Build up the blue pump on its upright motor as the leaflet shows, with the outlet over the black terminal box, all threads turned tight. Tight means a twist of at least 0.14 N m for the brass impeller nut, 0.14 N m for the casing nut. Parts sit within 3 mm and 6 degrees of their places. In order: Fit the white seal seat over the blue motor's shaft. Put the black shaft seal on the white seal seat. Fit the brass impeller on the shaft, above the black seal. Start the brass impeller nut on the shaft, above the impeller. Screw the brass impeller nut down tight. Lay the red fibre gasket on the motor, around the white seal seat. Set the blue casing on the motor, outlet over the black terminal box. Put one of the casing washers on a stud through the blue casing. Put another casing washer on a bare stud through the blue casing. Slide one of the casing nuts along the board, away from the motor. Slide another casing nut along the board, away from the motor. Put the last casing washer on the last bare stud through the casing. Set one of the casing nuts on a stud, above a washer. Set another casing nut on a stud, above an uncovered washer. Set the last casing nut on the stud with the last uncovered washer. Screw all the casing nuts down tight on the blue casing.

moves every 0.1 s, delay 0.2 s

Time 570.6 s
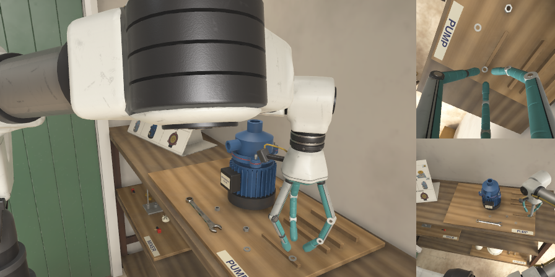C518 R544600388500600500589500545028t500479699i517510699m483510699e495503313

R498515502
R498517501
R498515500
R499511500
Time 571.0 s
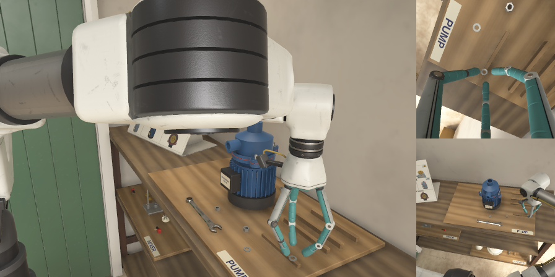C518 R544604388500600500589500545028t500479699i517510699m483510699e496505314

R499506501
hold
hold
R498499500t500502500i498499500m502499500
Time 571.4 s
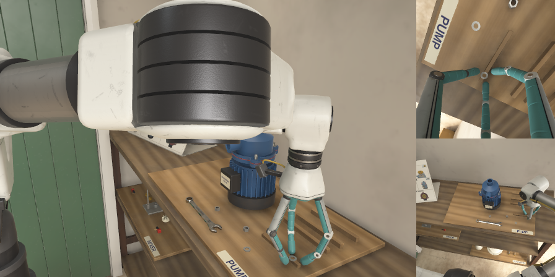C518 R544608388500600500589500545028t500479699i517510699m483510699e497507314

Rt500504499i495497499m505497499
Rt500517494i479488492m520488492
Rt500502499i498498499m502498499
Rt500508498i489494496m511493496
hold
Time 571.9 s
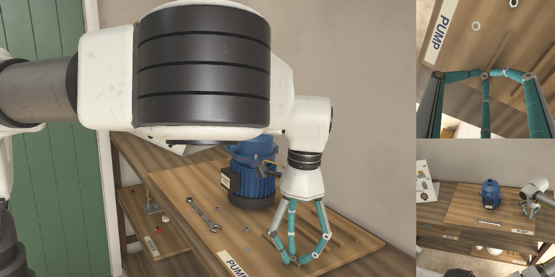C518 R544608388500600500589500545012t500486697i510506697m490506697e497507314

Rt500495502i508504503m492503503
Rt500491504i512505505m489505505
Rt500491504i513505505m488505505
Rt500498501i504501501m496502501
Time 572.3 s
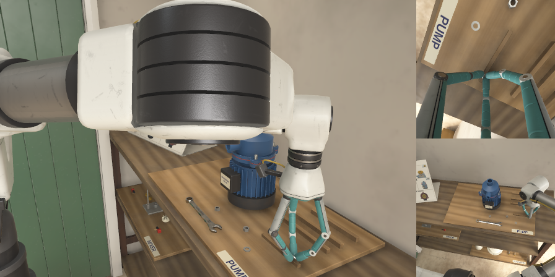C518 R544608388500600500589500545005t500489697i506505696m493505696e497507314

Rt500501499i500500499m499500499
Rt500502499i498499499m501500499
Rt500502500i498499500m502499500
Rt500505500i495498500m504498500
Rt500506500i495498500m505497500
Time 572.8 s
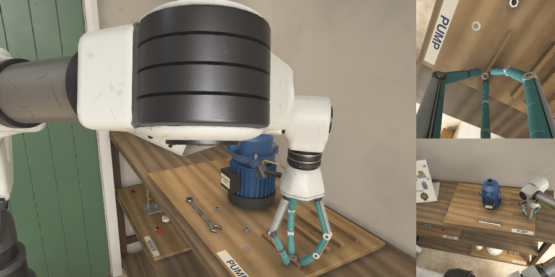C518 R544608388500600500589500545023t500483700i516508700m484509700e497507314

Rt500506500i495497500m505497500
Rt500506500i495497500m505497500
Rt500503499i497498499m503498499
Rt500503498i496497498m504497498
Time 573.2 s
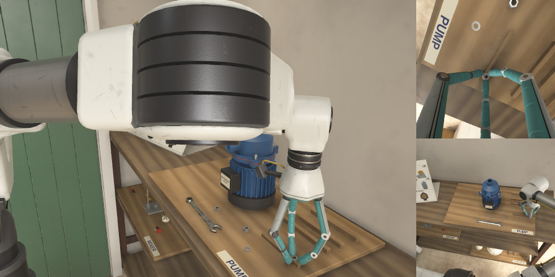C518 R544608388500600500589500545013t500488700i511507700m488507700e497507314

Ri498497498m502497498
Ri499497499
Ri500498499m500498499
hold
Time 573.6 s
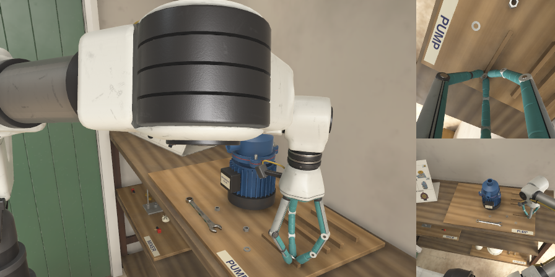C518 R544608388500600500589500545010t500488700i509506699m491506699e497507314

Rt500501500i500499500m500499500
Rt500499500i500500501m500500501
Rt500499500i501500500m499500500
Rt500498500i502501500m498501500
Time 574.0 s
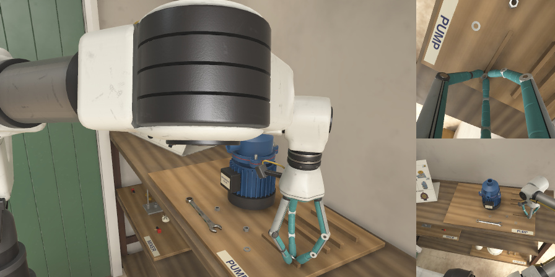C518 R544608388500600500589500545011t500488700i509507699m490507699e497507314

hold
Ri501500500m499500500
Rt500496500i504501500m497501500
Rt500497500m497501500
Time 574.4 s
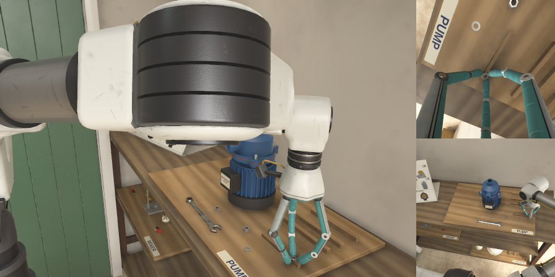C518 R544608388500600500589500545015t500486700i511508700m489508699e497507314

hold
hold
Rt500496500i504502500m496502500
R499497501
hold
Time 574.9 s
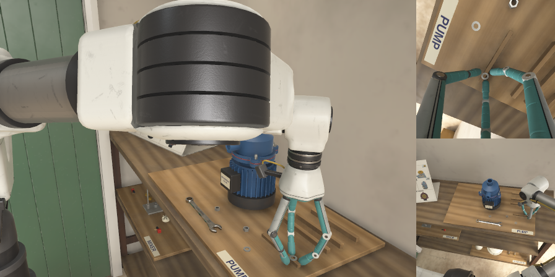C518 R544608388500600500589500545022t500483700i515509700m485509699e497507314

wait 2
R498499500
Rt500504500i497498500m502498500
Rt500506500i495497500m504497500
Rt500506500m504497500
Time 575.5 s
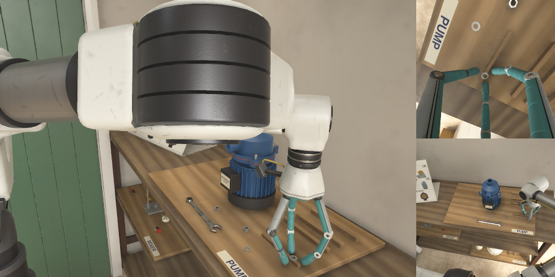C518 R544608388500600500589500545029t500479700i518511700m482511700e497507314

Rt500506500i495497500m504498500
Rt500506500i495497500m504498500
Rt500506500i495497500m504498500
Rt500501500i495497500m505497500
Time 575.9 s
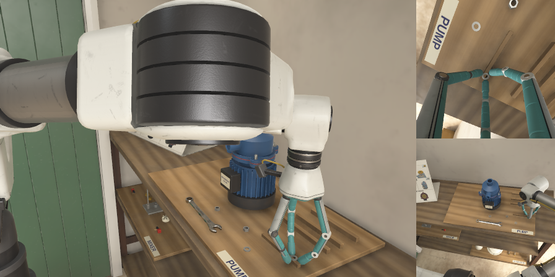C518 R544608388500600500589500545015t500488700i512507700m487507700e496507314

Rt500504498i496497498m503498498
R499499500m503498498
Ri497498498
Rt500503499
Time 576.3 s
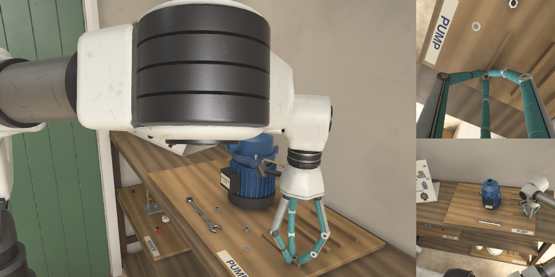C518 R544608388500600500589500545012t500489700i511507700m488507700e496507314

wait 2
R499492500
R499485501
R497475505500497500500
R495468511500494500500
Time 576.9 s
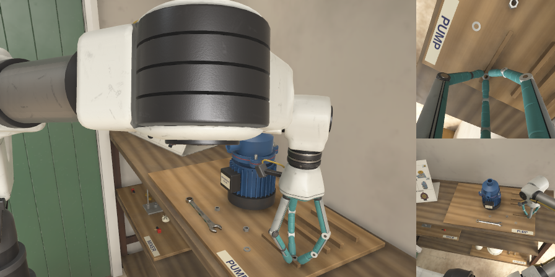C518 R544607388500600500589500545012t500489700i511507700m488507699e496507314

R492461522499487500500
R489457534499480500500e505479520
R486455545500472500500
R484453551500466500500
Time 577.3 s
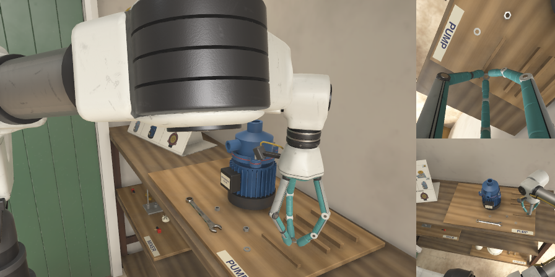C518 R543597392500600500586500551012t500489700i511507700m488507700e496503315

R483453554500462500500
R482454555500460500500e508480540
R482457555500462501500e506480541
R483459553500465501500
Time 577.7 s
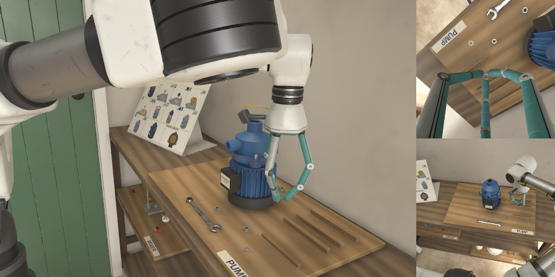C518 R538581409500600500559500581012t500489700i511507700m488507700e499495326

R484466548500472500500
R487474542500479500500
R490489530500487500500
R493502519500493500500
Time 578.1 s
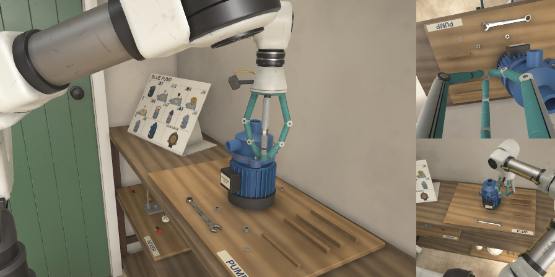C518 R532566428500600500518500598012t500489700i511507700m488507700e501488342

R496507509
R498504503501499500500
hold
hold
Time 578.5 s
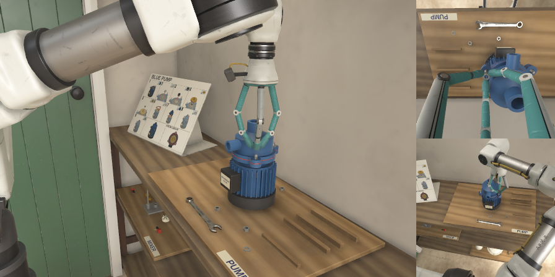C518 R529565437500600499506501600012t500489700i511507700m488507700e502488349

R499503499500500499500
R499507499e500501498
R498510499
R498510500
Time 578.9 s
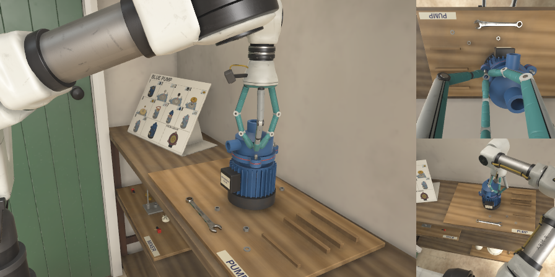C518 R530565437500600500506500600012t500489700i511507700m488507700e502488349

R498509501
R499509500t500502499i498499499m503498499
Rt500501500i499500500m501499500
Rt500499500i501500500m499500500
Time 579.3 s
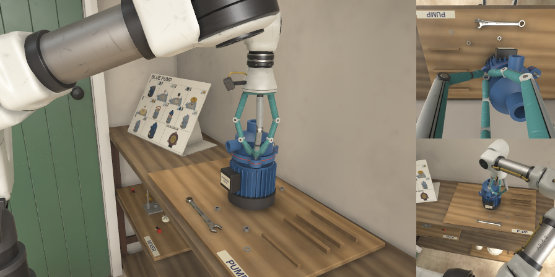C518 R529570437500600500506500600012t500489700i511507700m488507700e503489349

Rt500498500i501500500m499501500
Rt500498500i502501500m498501500
Rt500497500i502502500m498501500
Rt500494500i504502500m496502500
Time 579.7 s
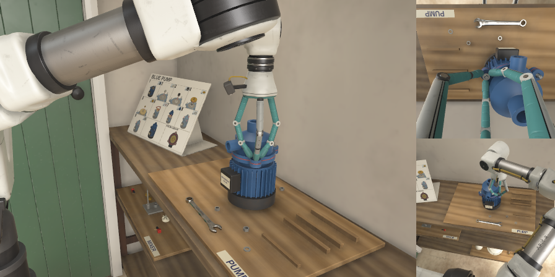C518 R530571436500600500506500600015t500488700i512507700m487508700e503490349

Rm498501500
hold
Rm501500500
hold
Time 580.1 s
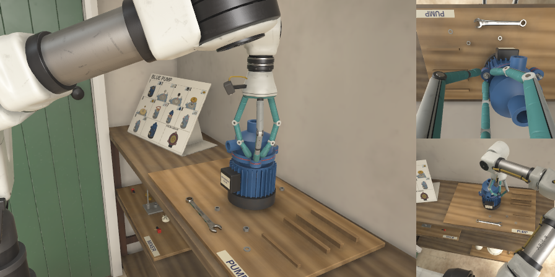C518 R530571436500600500506500600024t500482700i515509700m483510700e503490349

hold
R499488501
R499476501500501500500t500501500i499499500m501499500
R503463504500505500500t500506498i492496497m507495497
R508456509500510500500t500502500i498499500m502499500e494482513
R517449516500519500500e493478525
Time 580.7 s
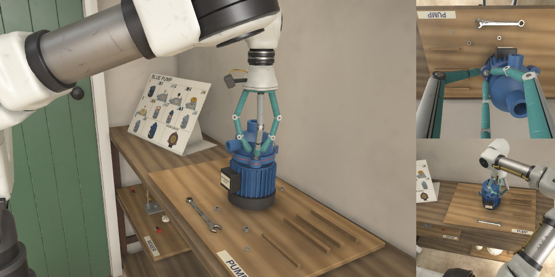C518 R530566436500600500506500600022t500482699i515509700m485509700e502489349

R525447524500527500500e492478537
R534458534500535500500e493486552
R539477541499540500500m499500500e494498566
R540505544499544500500e496512570
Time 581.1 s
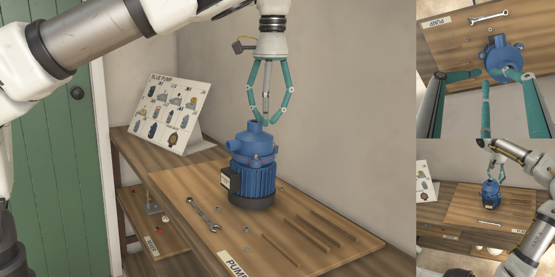C518 R537548443500600500532500595019t500484700i513508700m487508700e500481356

R537529543500546499500e498524566
R532547538500548498500e498533558
R527556533500548498500e497538555
R522561530500547498500
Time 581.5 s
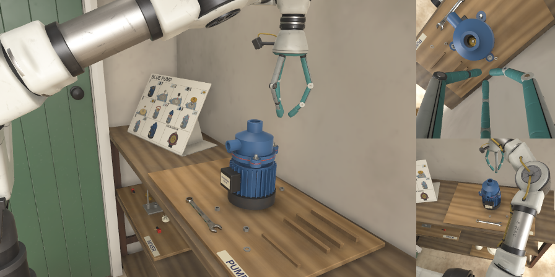C518 R551551458499600500577501564020t500484700i514508700m486508700e498483381

R518564526500545498500
R510565520500541498500
R503563514501537499500
R501500500500501500500
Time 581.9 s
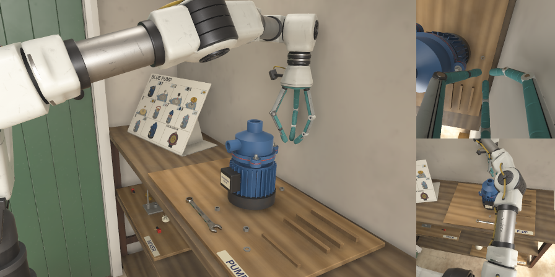C518 R560573468500600499599501512019t500484700i514508700m486508700e496498400

hold
hold
hold
hold
